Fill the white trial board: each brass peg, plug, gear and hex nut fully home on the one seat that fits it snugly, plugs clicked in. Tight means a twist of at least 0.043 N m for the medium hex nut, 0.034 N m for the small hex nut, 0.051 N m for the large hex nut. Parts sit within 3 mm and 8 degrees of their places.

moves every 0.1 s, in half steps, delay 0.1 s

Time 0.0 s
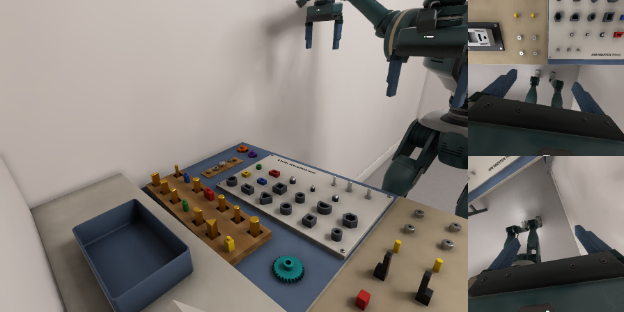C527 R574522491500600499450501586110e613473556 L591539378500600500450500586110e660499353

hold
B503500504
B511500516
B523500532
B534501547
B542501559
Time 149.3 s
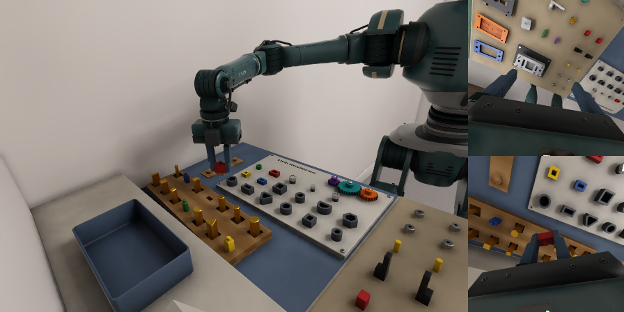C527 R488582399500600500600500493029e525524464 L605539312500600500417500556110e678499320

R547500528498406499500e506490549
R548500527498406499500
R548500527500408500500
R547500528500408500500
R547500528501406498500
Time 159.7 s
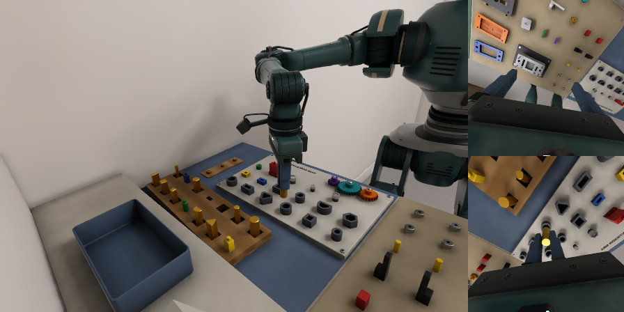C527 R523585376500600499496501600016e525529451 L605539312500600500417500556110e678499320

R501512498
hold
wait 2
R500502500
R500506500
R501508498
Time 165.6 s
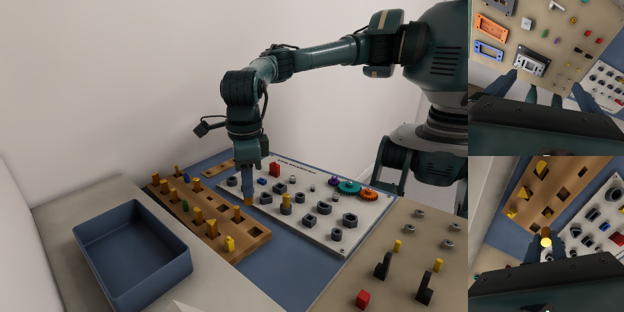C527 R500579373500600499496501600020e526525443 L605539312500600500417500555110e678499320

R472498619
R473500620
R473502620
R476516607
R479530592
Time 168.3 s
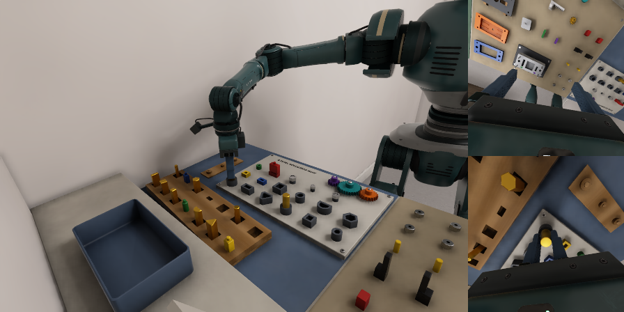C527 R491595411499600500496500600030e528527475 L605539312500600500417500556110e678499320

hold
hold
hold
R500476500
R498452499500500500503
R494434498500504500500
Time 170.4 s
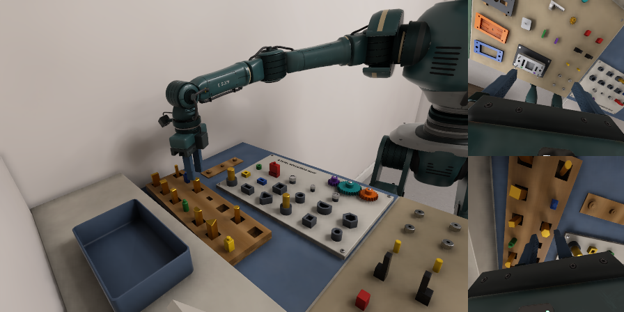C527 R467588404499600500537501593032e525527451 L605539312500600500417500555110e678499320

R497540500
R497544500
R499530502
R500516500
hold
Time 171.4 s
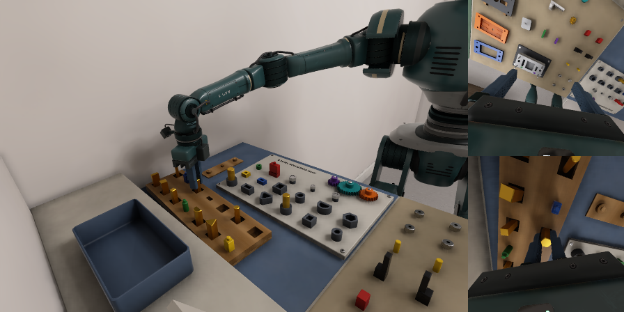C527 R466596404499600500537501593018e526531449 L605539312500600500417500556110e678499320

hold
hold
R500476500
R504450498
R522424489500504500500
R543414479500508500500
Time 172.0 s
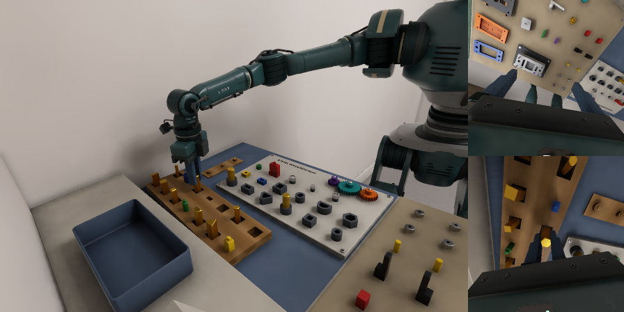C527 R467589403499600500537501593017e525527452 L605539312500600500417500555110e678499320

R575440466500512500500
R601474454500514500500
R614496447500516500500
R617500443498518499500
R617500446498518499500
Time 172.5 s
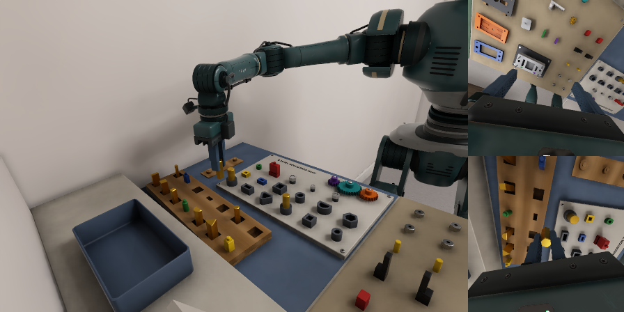C527 R490579392498600500548501588017e525525459 L605539312500600500417500555110e678499320

R617500446500518497500e498498480
R617500443500518497500e499496470
R617500443500516500500
R616500445500516500500
R616500445498516499500
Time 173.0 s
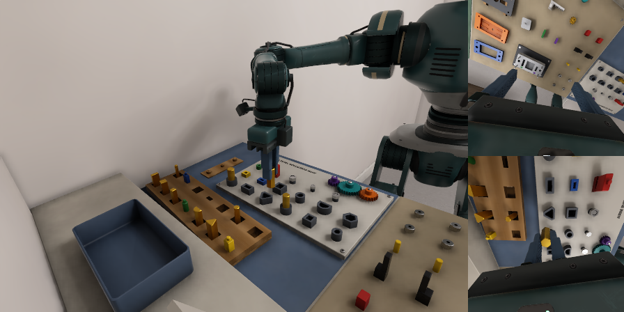C527 R521579378499600500561501579017e525525451 L605539312500600500417500556110e678499320

R616500445498518499500
R614502447498518499500
R605516452498516499500
R591530456498514499500
R556542473
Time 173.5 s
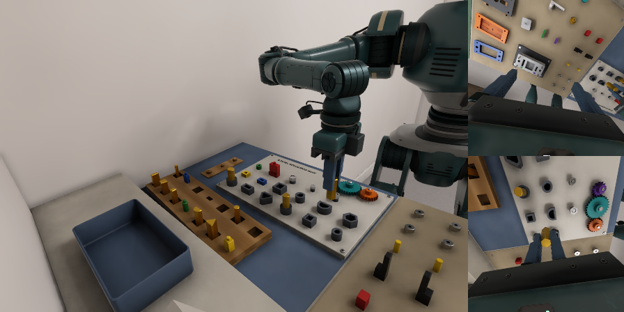C527 R550581365500600500572500569017e528529434 L605539312500600500417500555110e678499320

R522544489
R503530500
R500512500
hold
hold
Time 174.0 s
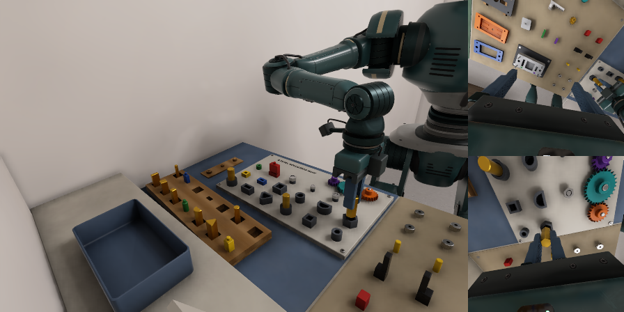C527 R555589362500600499574501567017e529532432 L605539312500600500417500556110e678499320

hold
hold
R500504500501500498500
R502508501503500497500
R502510501
R500510500
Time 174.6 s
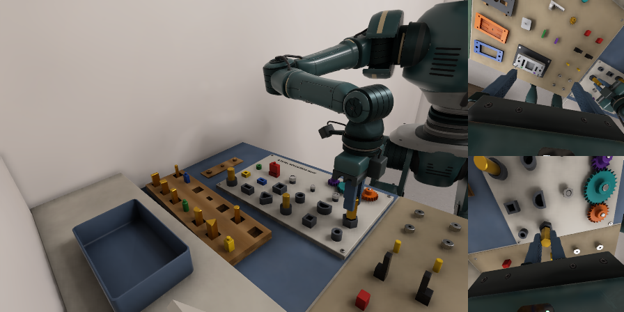C527 R556590362501600501574499567017e529532432 L605539312500600500417500555110e678499320

R500510500
R501512498
R501512498
R501512498
R501510498
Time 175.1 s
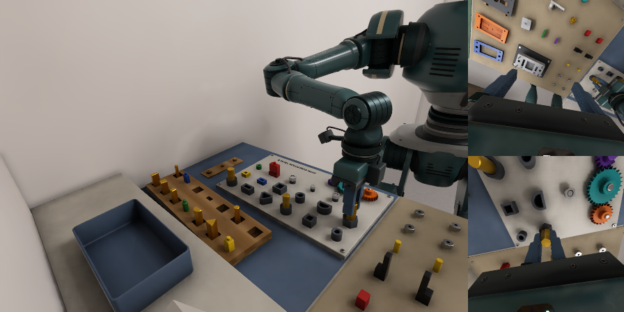C527 R555593362501600501574499567017e530534432 L605539312500600500417500556110e678499320

R501510498
R501508498
R501506498500500500510
R501504498500500500509
hold
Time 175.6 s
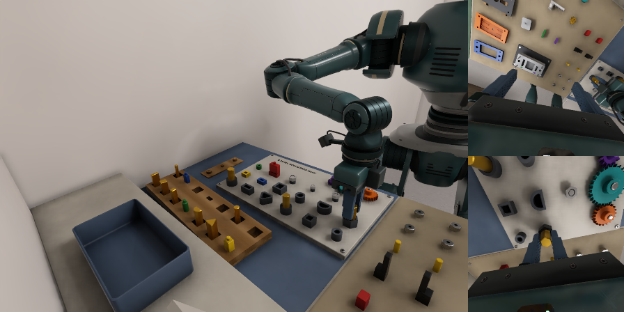C527 R556595362501600501574499567027e530535432 L605539312500600500417500555110e678499320

R499500502
hold
hold
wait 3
R500478500
R498454499
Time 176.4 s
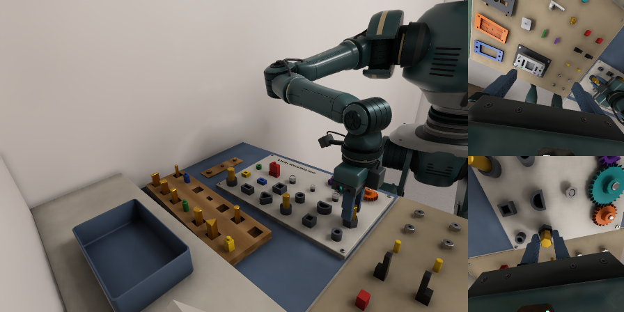C527 R556595362501600501574499567026e530534432 L605539312500600500417500556110e678499320

R493436499e496468499
R485436503500496500500e495466503
R455454507500488500500e493476515
R424484510500482500500e491486526
R396498513501476498500
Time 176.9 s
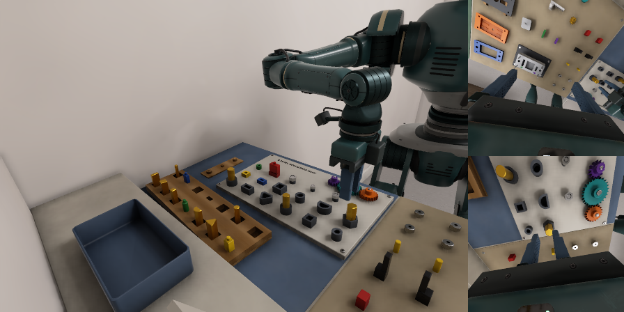C527 R549581363501600501570499571026e528527435 L605539312500600500417500555110e678499320

R385500514501472498500
R378500516500470500500
R377500517500470500500
R378500516500470500500
R382500514500470500500
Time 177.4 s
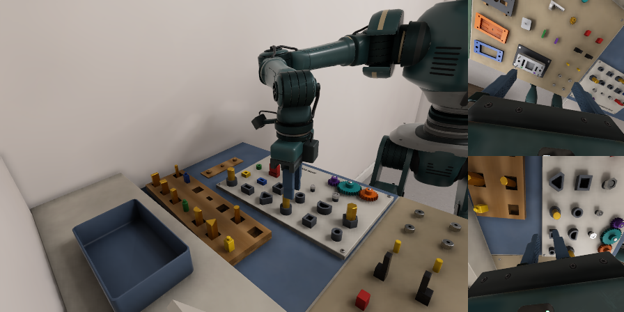C527 R518581367502600501550498587026e527526440 L605539312500600500417500555110e678499320

R392502512500472500500
R407502512500476500500
R438508509500484503500
R469516503500492503500
R490528500
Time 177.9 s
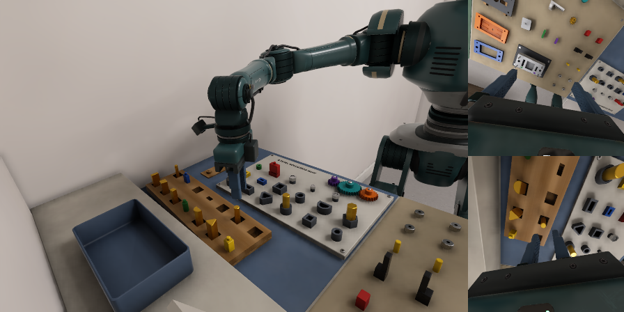C527 R495582370502600501532499595026e528526436 L605539312500600500417500555110e678499320

R498536499
R500528500
hold
hold
R501500498
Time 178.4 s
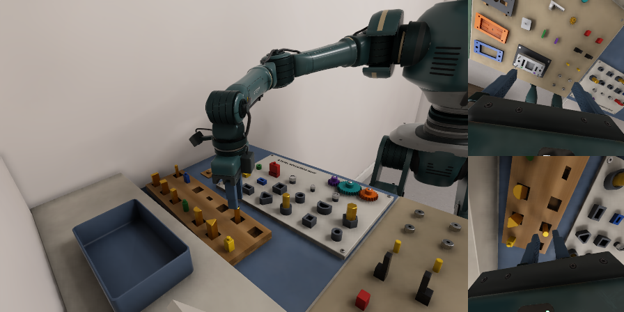C527 R494588370501600501531499595026e528528436 L605539312500600500417500555110e678499320

hold
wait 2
R500520500499498502500
R500538500
R500540500497500500500
R498528499
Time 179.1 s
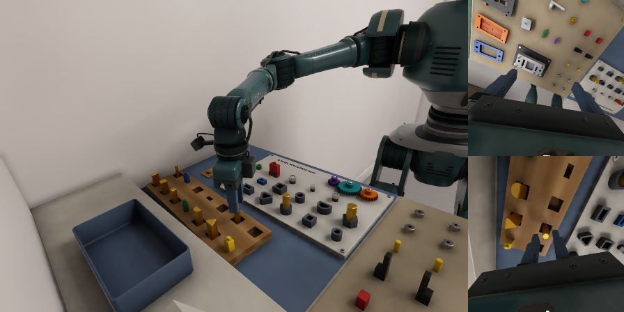C527 R494593370500600500530500595026e528531436 L605539312500600500417500556110e678499320

R500514500
hold
R500500500
R497500500500500500480
hold
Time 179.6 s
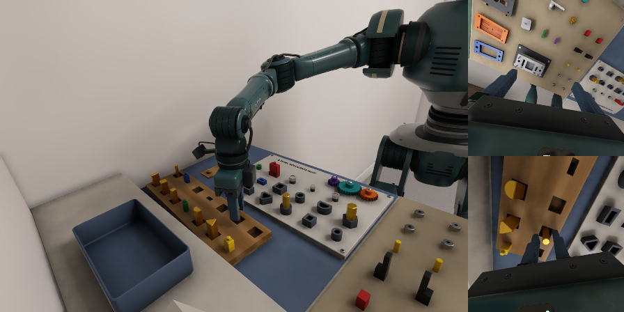C527 R494596370500600499531500595026e528532436 L605539312500600500417500556110e678499320

R501500498
hold
hold
hold
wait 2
R500476500
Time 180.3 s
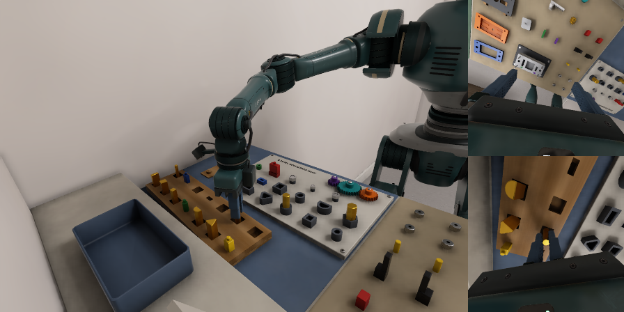C527 R494596369500600499531500595012e528532436 L605539312500600500417500555110e678499320

R503452503
R519424508
R543416517
R574438530
R602472540
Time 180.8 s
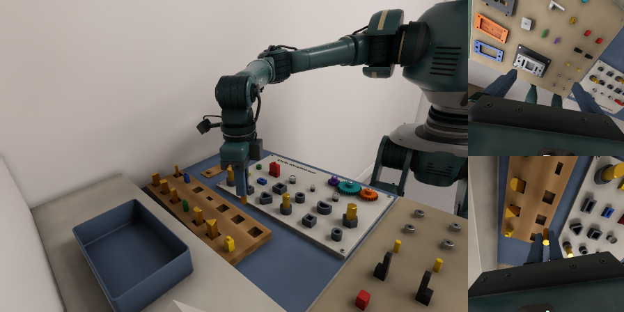C527 R503579373500600499530501595012e526525445 L605539312500600500417500556110e678499320

R615494546
R617502547
R608518545501500498500
R593532538e502506533
R558544524e502508517
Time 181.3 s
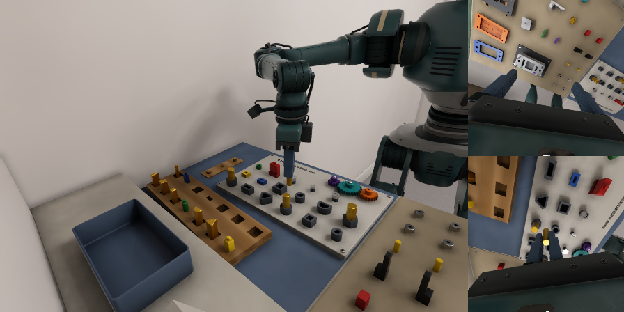C527 R531581384500600500530500595012e525526459 L605539312500600500417500556110e678499320

R524546509e501510508
R506534502
hold
hold
hold
hold
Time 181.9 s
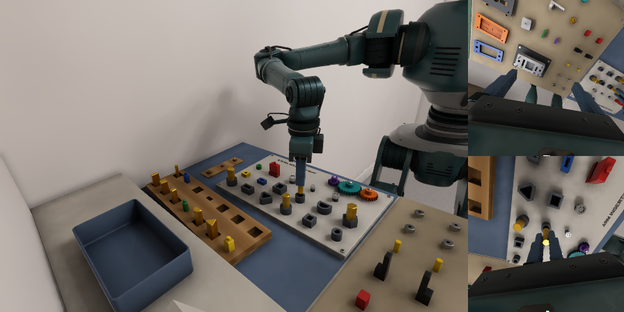C527 R534588386500600500530500595012e525528460 L605539312500600500417500555110e678499320

R500502500
R500506500
R500510500
R500510500
R500510500
R500510500
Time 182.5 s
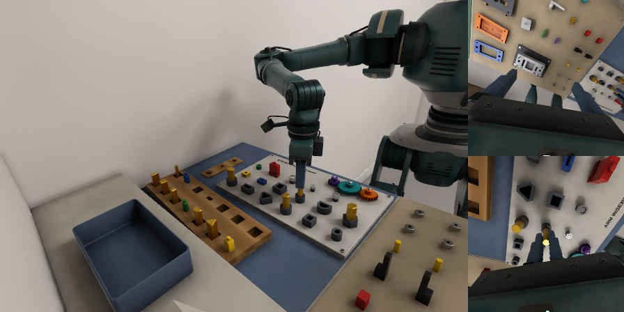C527 R534590386500600500530500595012e525528460 L605539312500600500417500556110e678499320

R500510500
R500512500
R500510500
R500510500
R500510500
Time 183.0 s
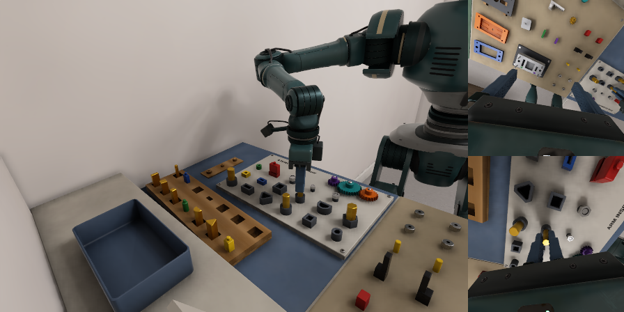C527 R534593386500600500531500595012e525529460 L605539312500600500417500556110e678499320

R500510500
R500508500
R500506500
R500506500500500500510
hold
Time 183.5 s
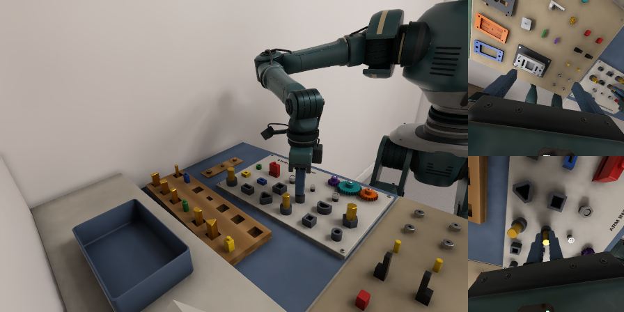C527 R534595386500600500530500595017e526530459 L605539312500600500417500556110e678499320

hold
hold
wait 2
R500478500
R499452502500500500503
R493434502
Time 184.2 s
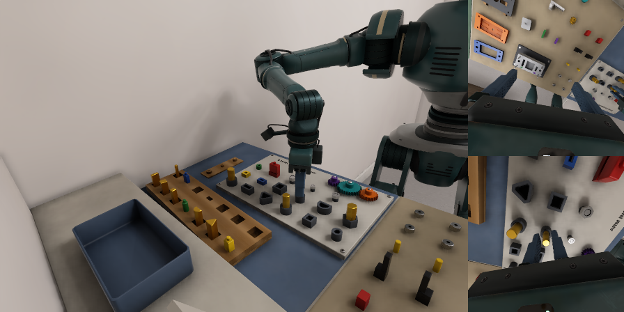C527 R534592386500600500530500595022e525529460 L605539312500600500417500555110e678499320

R481434508500500503500
R454458521502500504500
R424484536502500507500
R400500549504500508500
R387502555505500509500
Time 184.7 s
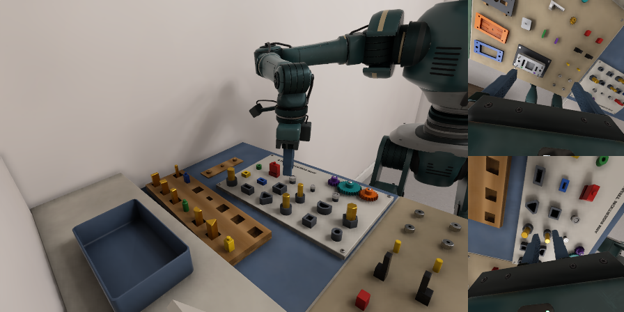C527 R522581391497600501530500595025e526525467 L605539312500600500417500556110e678499320

R384500555505500509500
R384498555504500511500
R382500555504500511500
R383500557502500510500e501488511
R384500555502500510500e500490503
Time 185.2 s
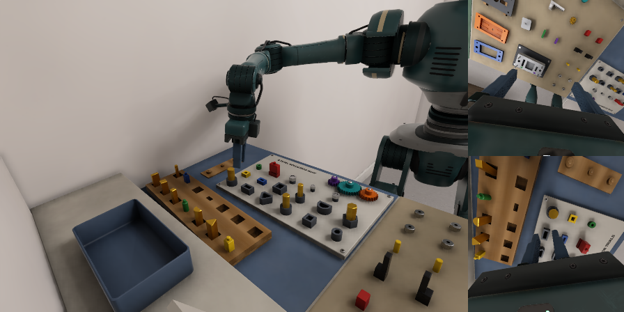C527 R491581406488599504530499595025e527524472 L605539312500600500417500555110e678499320

R383498554503500513500
R383500554504500511500
R384498552504500511500
R394500550504500511500
R409500541502500510500
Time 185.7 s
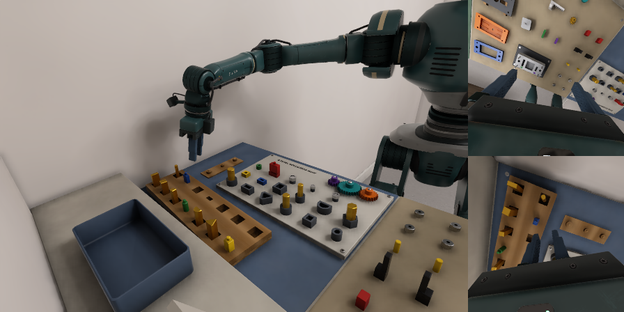C527 R460581421480598507531500595025e526524467 L605539312500600500417500555110e678499320

R436504527502500507500
R463512513
R483526504
R494536501500500503500
R498526499
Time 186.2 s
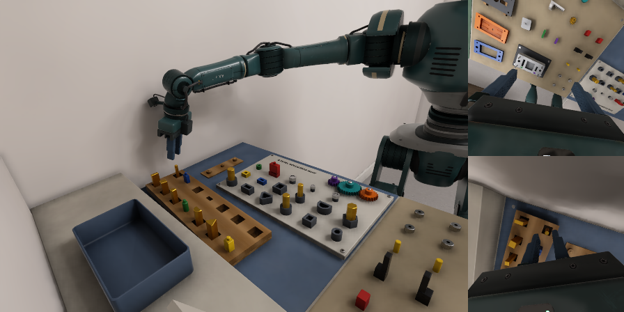C527 R448585426476597508531500595025e525526461 L605539312500600500417500556110e678499320

R501512498
hold
hold
hold
R500512500
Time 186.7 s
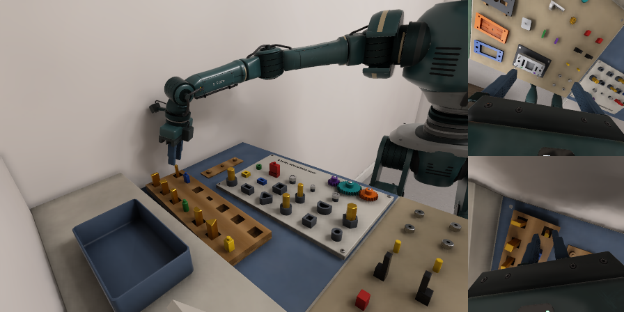C527 R448587426475596508531500595025e525527461 L605539312500600500417500556110e678499320

R499524502
R499534502
R498534499499500502500
R498526499
R500516500
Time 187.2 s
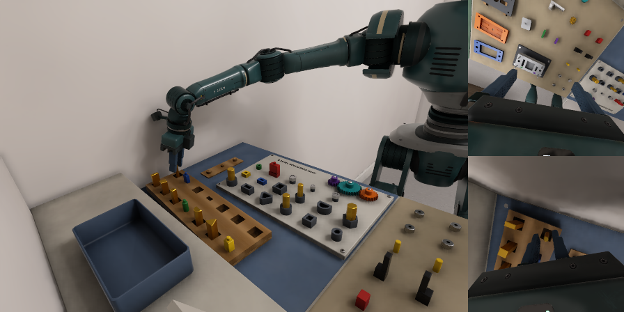C527 R448595426474596508531501595025e525530460 L605539312500600500417500556110e678499320

hold
hold
R500500500
R500500500500500500475
hold
hold
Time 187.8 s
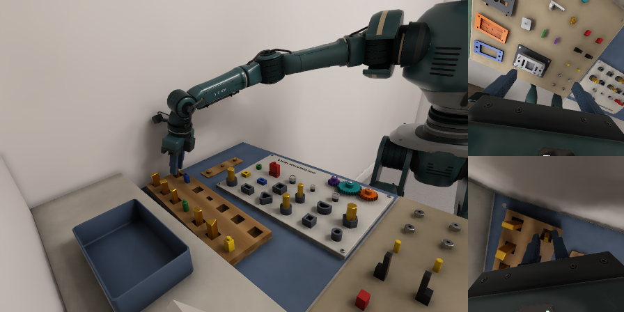C527 R448595426474596508531501595016e526530459 L605539312500600500417500556110e678499320

hold
hold
hold
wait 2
R500478500
R501452498
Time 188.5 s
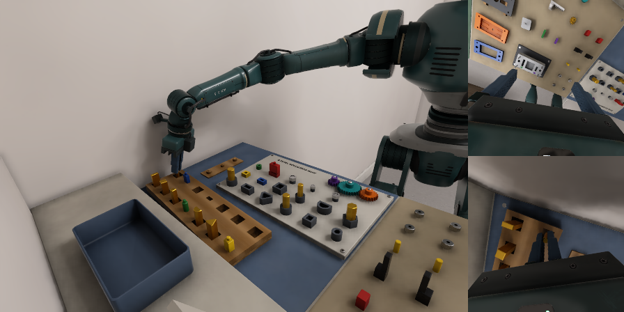C527 R448594426474596508531501595009e525529460 L605539312500600500417500555110e678499320

R516426490500506500500
R534416474500516500500
R562438453500526500500
R585472435500536500500
R597494427500540500500
